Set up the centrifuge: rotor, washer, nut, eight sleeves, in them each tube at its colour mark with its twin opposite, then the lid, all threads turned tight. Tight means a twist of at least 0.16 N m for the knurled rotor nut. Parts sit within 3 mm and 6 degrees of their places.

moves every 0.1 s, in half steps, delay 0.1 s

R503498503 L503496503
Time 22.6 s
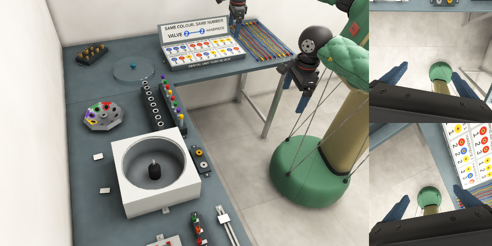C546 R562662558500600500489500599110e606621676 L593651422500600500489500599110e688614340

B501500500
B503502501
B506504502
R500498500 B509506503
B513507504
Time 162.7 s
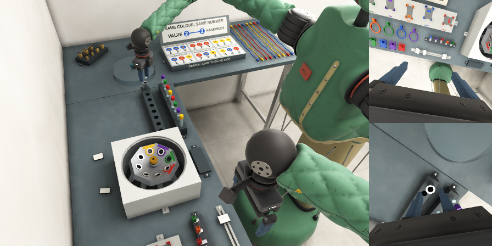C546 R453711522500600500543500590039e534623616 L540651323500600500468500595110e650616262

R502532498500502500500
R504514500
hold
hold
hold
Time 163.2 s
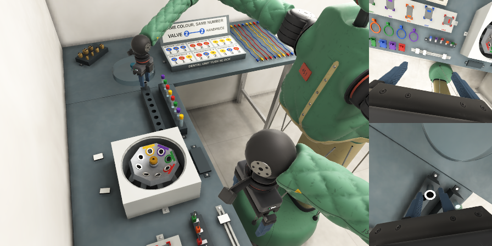C546 R454716522500600500544500590039e533625615 L541651323500600500469500595110e650616262

hold
hold
hold
R502496498
hold
hold
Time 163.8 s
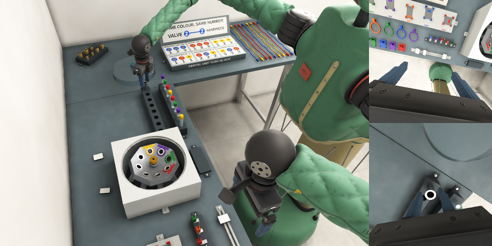C546 R453716522500600500544500590039e533625615 L541651323500600500469500595110e650616262

hold
R502496500500500500461
hold
hold
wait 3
R502490502
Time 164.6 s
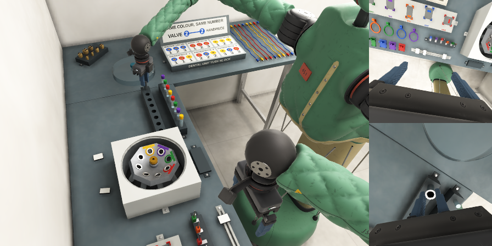C546 R453716522500600500544500590024e532625615 L541651323500600500469500595110e650616262

R502478502
R502454500
R504428500e500480498
R506410492e498474496
R507408480500498498500e489472489
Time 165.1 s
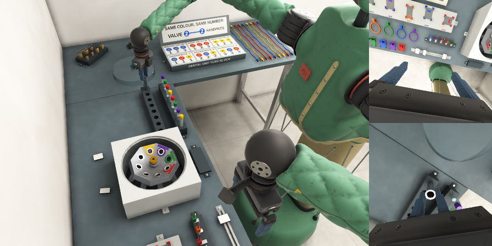C546 R453705522499600500544500590024e534623616 L541651323500600500469500595110e650616262

R510424453500492494500
R516448421499486490500
R521468397499482488500
R522480389499482486500e426472422
R524480387499482486500e425468414
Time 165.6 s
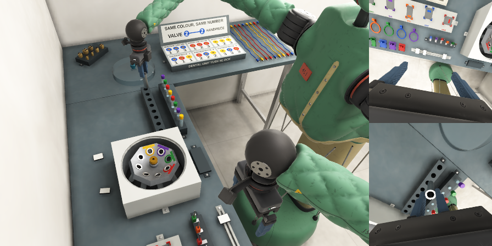C546 R457691504507600500534498594024e527617609 L540651323500600500468500595110e650616262

R524480391499482488500
R526480392499482488500
R524480393497484488500e435488409
R524482393497482488500e437486403
R522482391499482488500e439488397
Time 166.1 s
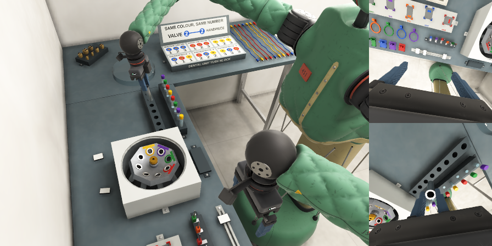C546 R462686475518598501519495598024e511610589 L541651322500600500469500595110e650616262

R522482391499482486500e442492395
R524482391497482486500e446496393
R524484391497482488500e450500390
R523490395499480488500e452506384
R523496397499480486500e456514382
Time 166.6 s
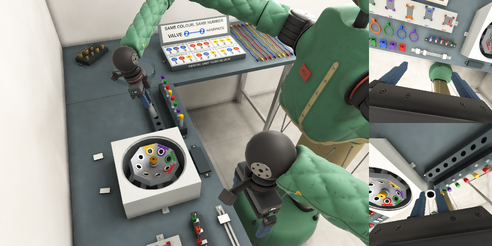C546 R468683446529596505501494600024e497607563 L541651322500600500468500595110e650616262

R522498393497480484500e460518378
R522504393497478484500e463526374
R522502393497478484500e469526373
R522502393497478486500e475526369
R521502397499478486500e481532369
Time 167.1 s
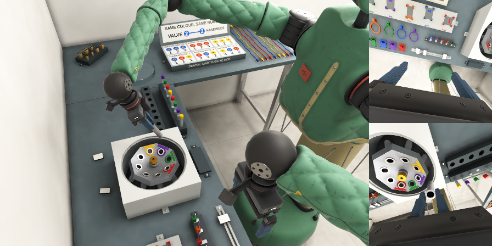C546 R474683417541590511481497598024e488610534 L541651322500600500468500595110e650616262

R521508409499480488500e488532382
R520522429497486490500e493534406
R518534459498492494500
R513538485500496496500
R508526502
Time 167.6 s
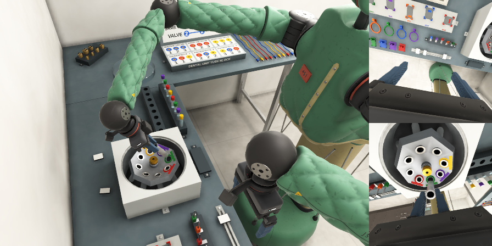C546 R478689398547587516468500595024e486616511 L541651322500600500469500595110e650616262

R504512506
R502500504
hold
hold
hold
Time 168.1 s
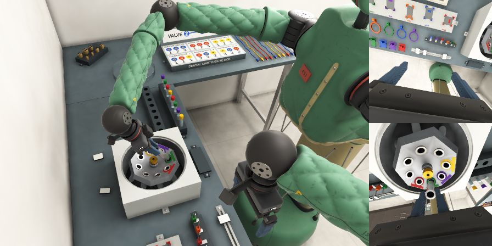C546 R479692398548586517468500595024e485618510 L541651322500600500468500595110e650616262

hold
R500498508
hold
hold
hold
R508504504
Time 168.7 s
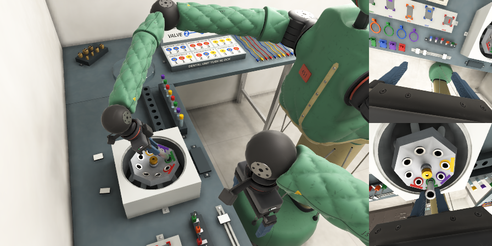C546 R479692399548586517468500595024e485618510 L541651322500600500469500595110e650616262

R512516507500500502500
R519530511
R525540511
R533554512498502500500e498532500
R535558514
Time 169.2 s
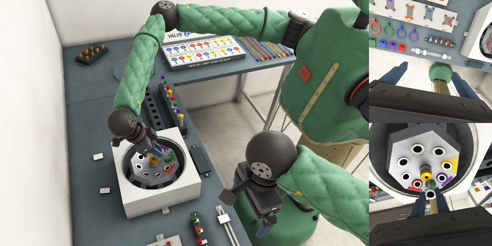C546 R482698400547587517468499595024e485621512 L541651322500600500468500595110e650616262

R531550512
R522534509
R514518505
R508508504498500500510
R504502504498500498506
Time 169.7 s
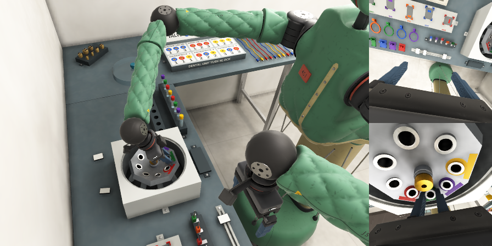C546 R489710402547587516468500595024e485627514 L541651322500600500468500595110e650616262

hold
hold
hold
hold
R496486502
R490470501
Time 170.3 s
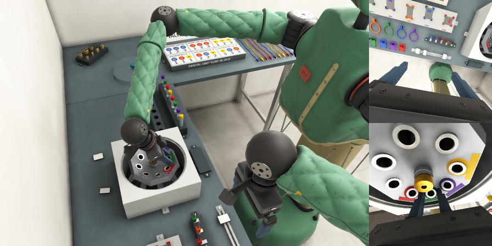C546 R489710402547587515468501595030e485627514 L541651322500600500468500595110e650616262

R488452505500500502500e502476492
R493444516498500504500
R504454546497500510500
R518478575495500516500
R525490595495500520500
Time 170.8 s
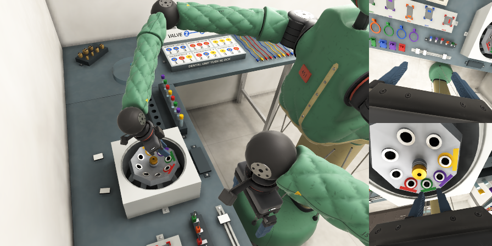C546 R487701406544589514468501595030e485620520 L541651322500600500469500595110e650616262

R527494603493500520500e517476599
R527494601493500520500
R527494601493500520500
R529494603493500520500
R529494601495500520500e535488602
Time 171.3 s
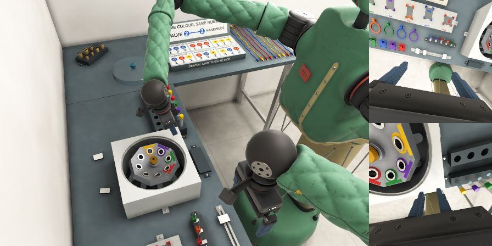C546 R494699434525597508468501595030e493613555 L541651322500600500469500595110e650616262

R527494603495500522500e541488602
R527496599493500520500e545498600
R520512577493500520500
R513528553495500518500
R505540526497498514500
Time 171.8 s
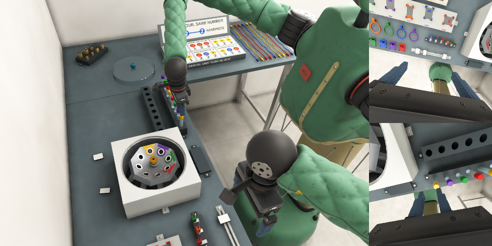C546 R500699456508600502468501595030e503612577 L541651323500600500468500595110e650616262

R500542508498500508500
R500538500498500504500
R500530502
R502516504
hold
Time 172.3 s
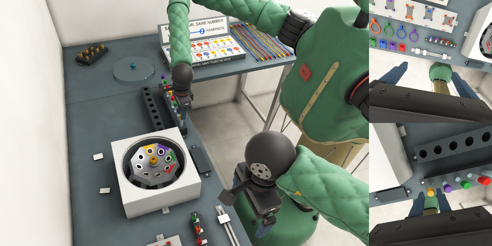C546 R501710459500600500468500595030e504617580 L540651322500600500469500595110e650616262

hold
hold
hold
hold
R500498500
hold
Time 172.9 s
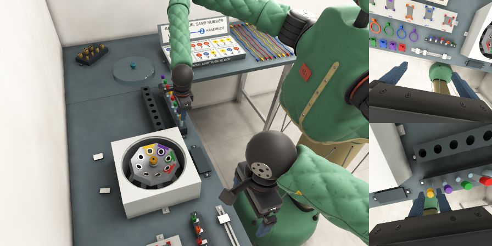C546 R501711459500600500468500595030e504618580 L541651322500600500469500595110e650616262

hold
hold
R502498502500500500483
hold
hold
hold
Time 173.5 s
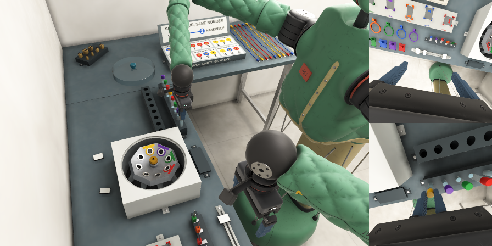C546 R501711458500600500468500595017e503618579 L541651322500600500469500595110e650616262

R500490502
R500478502e498486492
R502456502
R502432502
R502414502
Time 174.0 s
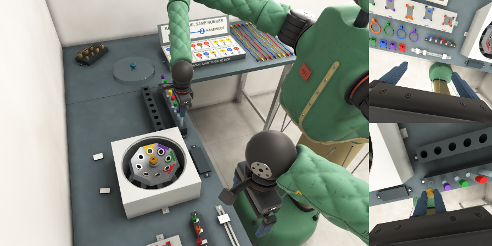C546 R501705458500600500468500595017e504615580 L541651322500600500469500595110e650616262

R502402500502500500500e508456502
R500406496504500502500e503452490
R499422488508500504500e493458472
R497440480510500503500e484464457
R493454474512500503500e477468445
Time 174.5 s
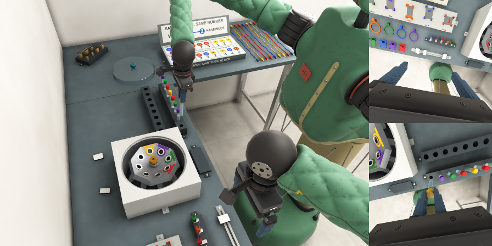C546 R500682456498600504468496595017e506604579 L541651322500600500468500595110e650616262

R486470459514500503500e468468422
R475482435516500505500e456470388
R466492414520500507500e451470360
R461498404520500509500e454476348
R461504402520500509500e462482346
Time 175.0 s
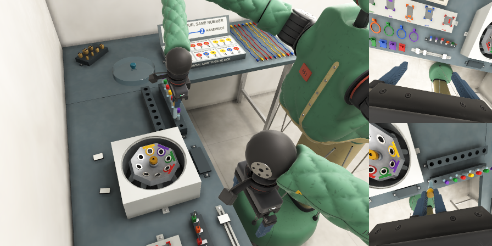C546 R494677440494598519468480593017e498595557 L541651322500600500468500595110e650616262

R461504404518500509500
R461504408518498507500
R461502408518498507500
R459502406518500509500
R461502406518500509500e500506350
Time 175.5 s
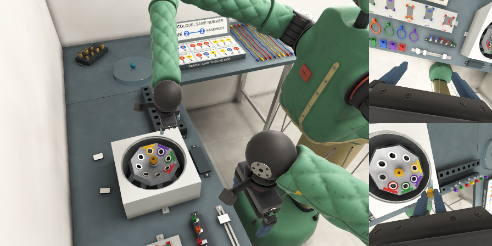C546 R482679412488592538470460587017e491591513 L541651322500600500469500595110e650616262

R464510416516500507500
R471520435514498505500
R480528465508498504500
R490532495502500504500
R496524508
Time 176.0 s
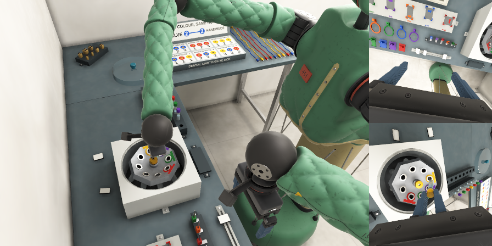C546 R475684397484587547472450582017e492594492 L541651322500600500469500595110e650616262

R500512508500500500500
hold
hold
hold
R500506508498500500500
